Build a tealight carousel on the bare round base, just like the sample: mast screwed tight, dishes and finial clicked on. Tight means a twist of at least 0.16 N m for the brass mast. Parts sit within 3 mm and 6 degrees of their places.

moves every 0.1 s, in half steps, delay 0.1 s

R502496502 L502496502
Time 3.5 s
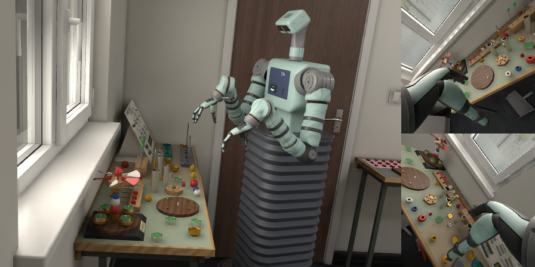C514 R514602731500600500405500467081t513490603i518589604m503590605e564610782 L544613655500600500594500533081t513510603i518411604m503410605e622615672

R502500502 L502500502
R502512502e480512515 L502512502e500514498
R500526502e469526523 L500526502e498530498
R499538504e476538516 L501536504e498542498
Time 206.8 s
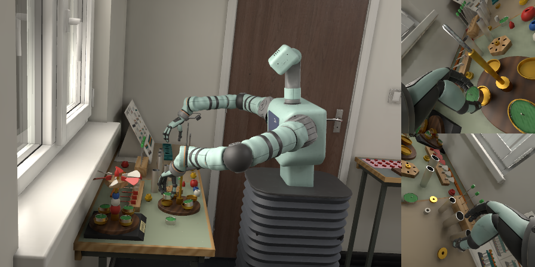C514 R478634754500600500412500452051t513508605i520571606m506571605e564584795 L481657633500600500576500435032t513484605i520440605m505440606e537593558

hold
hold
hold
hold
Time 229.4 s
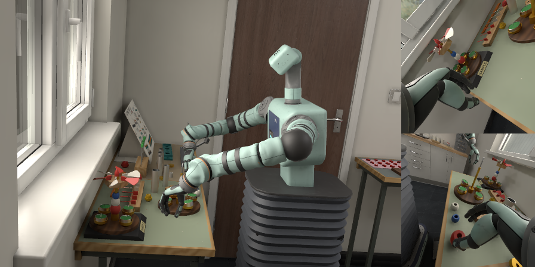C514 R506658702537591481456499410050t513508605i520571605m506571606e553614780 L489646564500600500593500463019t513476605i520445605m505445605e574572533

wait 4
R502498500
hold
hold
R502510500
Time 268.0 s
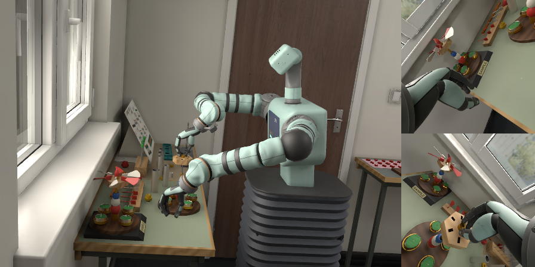C514 R494619643497600497400496493006t512530603i520552605m505545604e512576721 L489646564500600500593500463019t513476605i520445605m505445605e574572533

R503496504498512502500i499492498m500499500
hold
hold
Rt502508498
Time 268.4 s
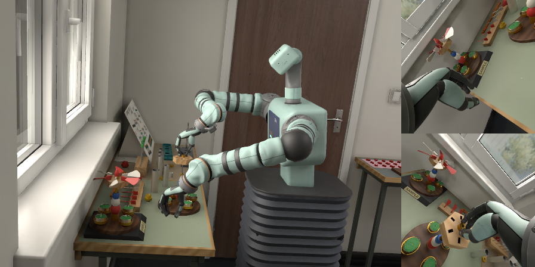C514 R494619644495600496400495504006t512530604i521551605m505545604e512574720 L489646564500600500593500463019t513476605i520445605m505445605e574572533

hold
R504496501
R504498501502506502500
R504500501503512504500t503509497i498492497m500498500
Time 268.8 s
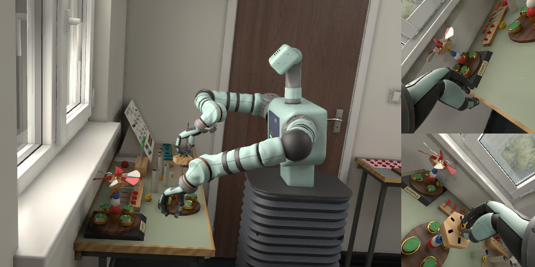C514 R494619644495600496400495504006t512530604i521551605m505545604e512574719 L489646564500600500593500463019t513476605i520445605m505445605e574572533

R504504499502510502500
R504506499
R503506504
R501506504
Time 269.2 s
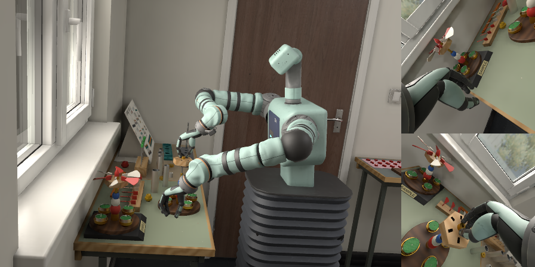C514 R494620643493600498401494510005t513530604i521551605m506544605e512573716 L489646564500600500593500463019t513476605i520445605m505445605e574572533

R501508504
R502498502
R500496502
hold
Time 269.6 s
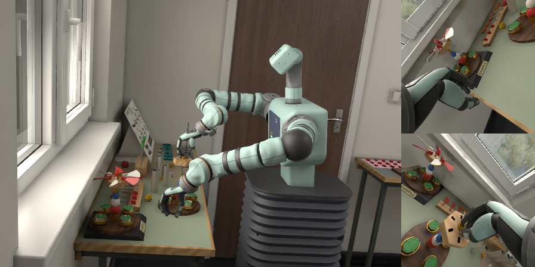C514 R494620643493600498401494510005t513530604i521551605m506544605e512573717 L490646564500600500593500463019t513476605i520445605m505445605e574572533

hold
hold
hold
hold
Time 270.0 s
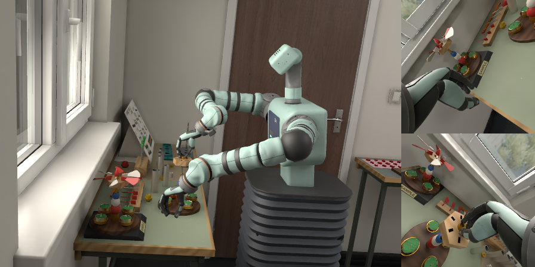C514 R494620643494600498401494510005t513530604i521551605m506544605e512573717 L489646564500600500593500463019t513476605i520445605m505445605e574572533

R502492502
R502486502
hold
hold
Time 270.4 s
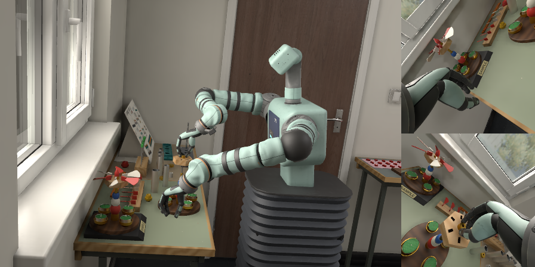C514 R494619643493600498401494510005t513530604i521551605m506544605e512572717 L489646564500600500593500463019t513476605i520445605m505445605e574572533

Ri498491497
R503496504
hold
R503498504498498498500
R501500504497496496500
R501502504
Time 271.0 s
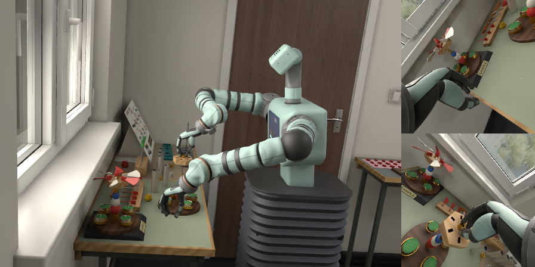C514 R494619644494600497401494509005t513530604i520551605m506544605e512572717 L489646564500600500593500463019t513476605i520445605m505445605e574572533

R502506502
R504506501
R502506502
R502506502
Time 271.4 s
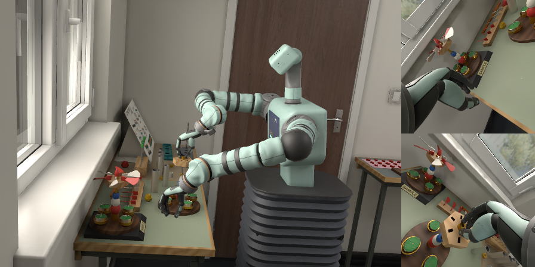C514 R494621644495600497400495508005t513530604i520551605m506544605e512574718 L489646564500600500593500463019t513476605i520445605m505445605e574572533

R503504504
R503502504
hold
R502496502
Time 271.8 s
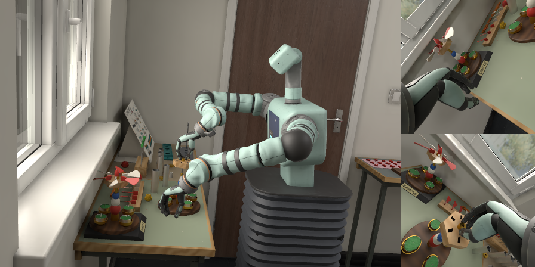C514 R494622644495600497400496508005t513530604i520551605m506544605e512575718 L489646564500600500593500463019t513476605i520445605m505445605e574572533

hold
R502498502
R502512502
R502526502
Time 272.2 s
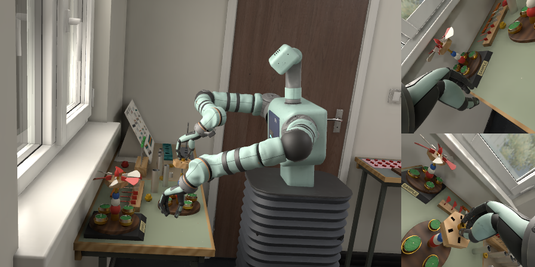C514 R494623644495600497400495508005t513530604i520551605m506544605e512575718 L489646564500600500593500463019t513476605i520445605m505445605e574572533

R503530504
R503526504t502506498i498493498m500501500
R502514502t501502499i499498499m500501500
Rt500499500i500501500
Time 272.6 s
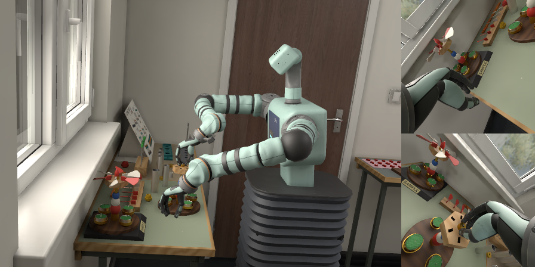C514 R494629644495600497400495508005t513530604i520552605m506544605e512579718 L489646564500600500593500463019t513476605i520445605m505445605e574572533

Rt500499500m500501500
Rt500498500i500501500m500502500
Rt500498500i500502500m500503500
Rt500494500i500506500m500508500
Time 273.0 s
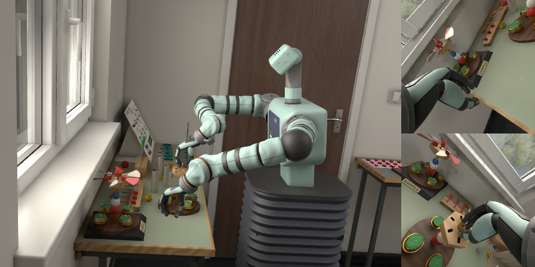C514 R494630644495600497400495508009t513528604i520553605m505545605e512580718 L489646564500600500593500463019t513476605i520445605m505445605e574572533

Rt500494501i500506500m500512501
Ri500503500
Rt500497500
Rt500498500m500502500
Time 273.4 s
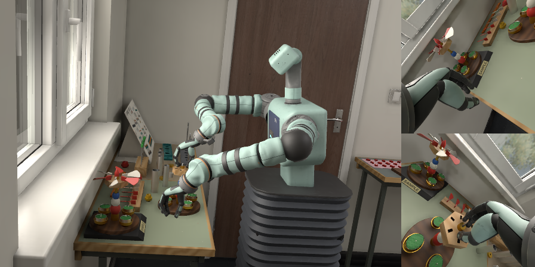C514 R494630644495600497400495508022t513522604i520559605m506556605e512580718 L489646564500600500593500463019t513476605i520445605m505445605e574572533

hold
R502494502
R502482502
R503468506
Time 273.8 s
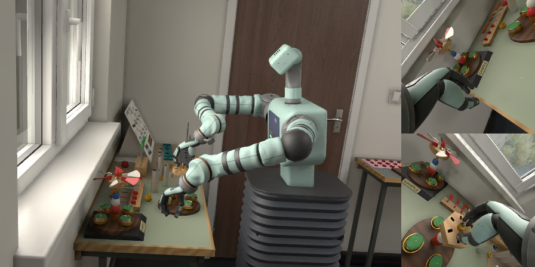C514 R494629644495600497400495508025t513521604i520559605m506558605e512580718 L489646564500600500593500463019t513476605i520445605m505445605e574572533

R507462515
R509464529500498498500t500497500i500502500m500503500
R511478555500496498500e501496555
R511494581500496498500m500502500
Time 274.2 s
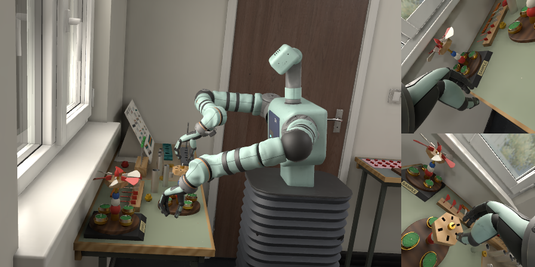C514 R495622648496600497400496507027t512520604i520559605m506559605e512574721 L489646564500600500593500463019t513476605i520445605m505445605e574572533

R508512598502494498500
R504528603504494497500
R501542597504494497500
R498552589502492498500
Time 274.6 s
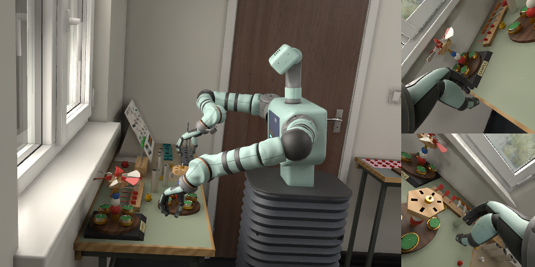C514 R496625666497600497400497503030t512518604i520560605m506561605e514578742 L489646564500600500593500463019t513476605i520445605m505445605e574572533

R498562585502492498500
R497568582504492497500
R498572577504492497500
R501574571502494498500
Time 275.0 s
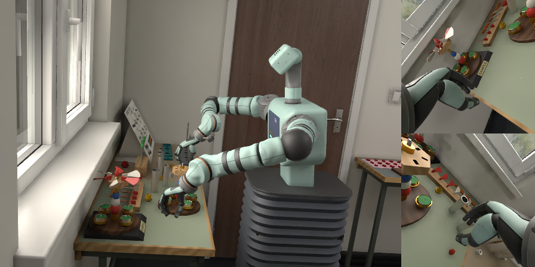C514 R495641687499600499400499496030t512518604i520561605m506561605e524587762 L489646564500600500593500463019t513476605i520445605m505445605e574572533

R502572561500496500500
R502566548500496500500
R503552532
R503534516
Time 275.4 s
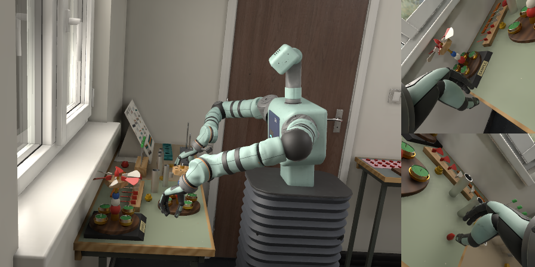C514 R495656699500600499400500492030t512518604i520561605m506561605e534595773 L489646564500600500593500463019t513476605i520445605m505445605e574572533

R503516506
R502502502
hold
hold
R502508500502500500500
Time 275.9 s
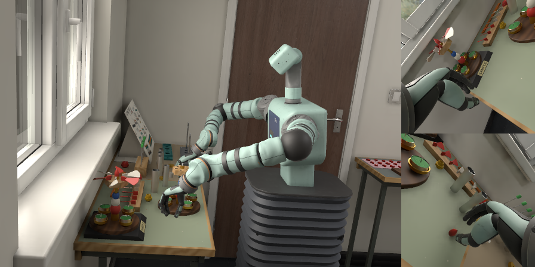C514 R495661701500600499400500492030t512518604i520561605m506561605e536597774 L489646564500600500593500463019t513476605i520445605m505445605e574572533

R502522500t500503500i500497500m500497500
R502530500t500505500i500495500m500495500
R502532502t500505500i500495500m500495500
R502528502t500504500i500495500m500495500
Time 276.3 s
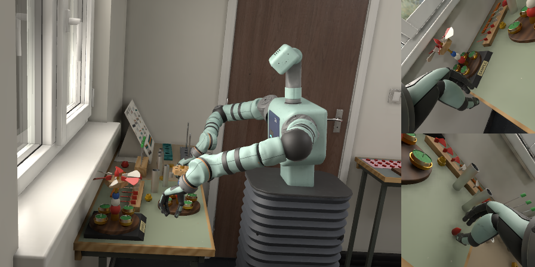C514 R495664701500600500400500492027t512519604i520559605m506559605e536600773 L489646564500600500593500463019t513476605i520445605m505445605e574572533

R502520502t500504500i500495500m500495500
R502510502500502502500t500504500i500495500m500494500
Rt500504500i500494500m500494500
R502498500500500500500t500504500i500494500m500494500
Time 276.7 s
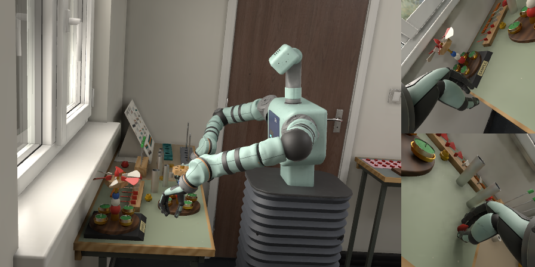C514 R495670701500600501400500493014t513525604i520552605m506552606e536604772 L489646564500600500593500463019t513476605i520445605m505445605e574572533

Rt500499500m500494500
Rt501504499i499498499m500498499
R502496502t501510497i498497498m499497497
R502482502t502515495i498496498m499497497
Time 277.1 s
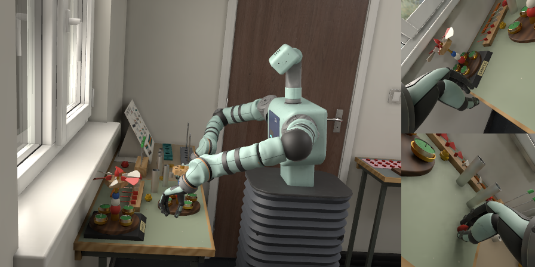C514 R495670701500600501400500493011t512524605i521548606m506547606e536604772 L489646564500600500593500463019t513476605i520445605m505445605e574572533

R502466498
R504446487i499493498m500495498
R504430477t501511497e476466490
R504418463i499492497e466460477
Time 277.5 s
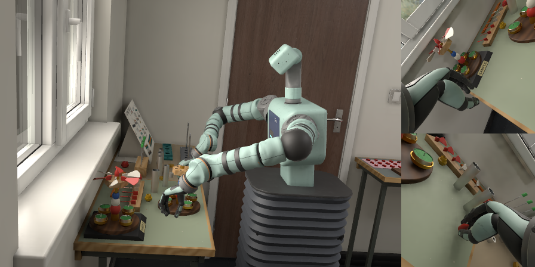C514 R496664699500600500400500493008t513528604i520550606m505548605e535601772 L489646564500600500593500463019t513476605i520445605m505445605e574572533

R504412449e458460464
R503412441e454464453
R502414435e453462445
R499420431
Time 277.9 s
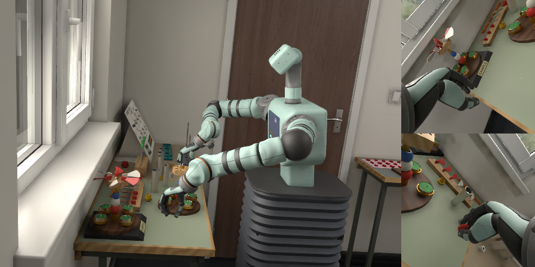C514 R496645689500600501400500493008t513527604i521549605m505548605e526592765 L489646564500600500593500463019t513476605i520445605m505445605e574572533

R496426426
R495432420
R494438416
R494450410
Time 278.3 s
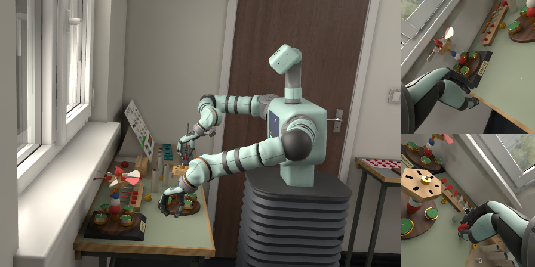C514 R495629672500600501400500493008t513527604i521549605m505548605e517582748 L489646564500600500593500463019t513476605i520445605m505445605e574572533

R493464406
R496480412
R498494423
R499506445
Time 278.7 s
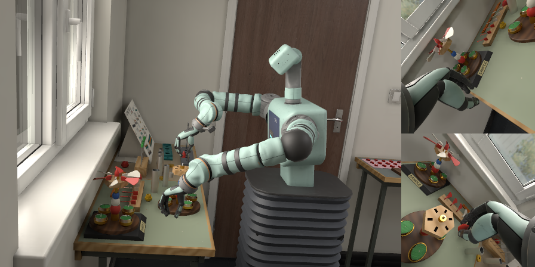C514 R494621653500600501400501493008t513527604i521549605m505548605e512576727 L489646564500600500593500463019t513476605i520445605m505445605e574572533

R501512469
R502508488
R502502500
hold
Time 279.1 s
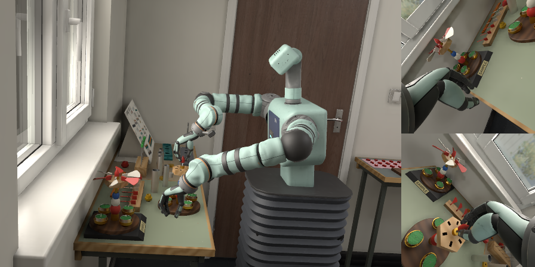C514 R493623642500600501400500493008t513527604i521549605m505548605e512577719 L489646564500600500593500463019t513476605i520445605m505445605e574572533

hold
hold
R503500504t500512496i498494498
R503502506
R503504506
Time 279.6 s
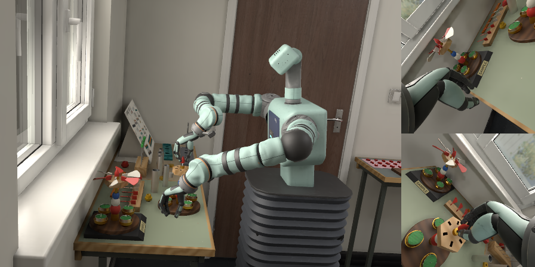C514 R493624642500600501400500493008t513527604i520549605m505548605e512578719 L489646564500600500593500463019t513476605i520445605m505445605e574572533

R503506504
R502508502
R502508502
hold
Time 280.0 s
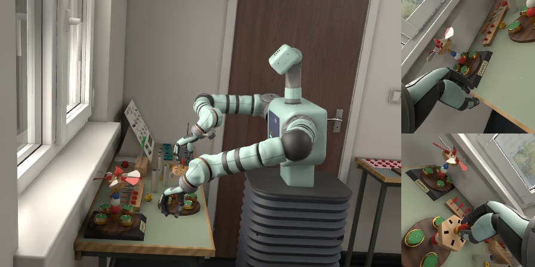C514 R494626643500600501400500493008t512528604i520549605m505548605e512579719 L489646564500600500593500463019t513476605i520445605m505445605e574572533

hold
hold
Rt500506499i500497499m500497499
Rt500499500i500499500m500499500
